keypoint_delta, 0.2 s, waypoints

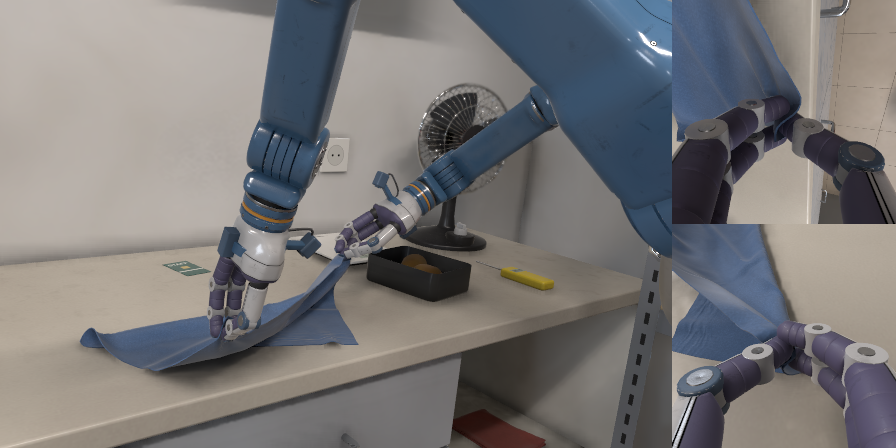R 40 276 1060, -74 57 -36, -45 -1 90, 0, tips 0 -2 142, 12 4 145, -12 9 146. L -103 293 727, -25 95 19, 49 29 -82, 0, tips 0 4 146, 12 -4 147, -12 -4 147. Camera 372, 2 21 98, 100 -8 0

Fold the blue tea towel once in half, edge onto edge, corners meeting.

R506467493517514493514514491t500504499i500495498m500493497 L479464507519505486519508487t500476486i500520489m500520490
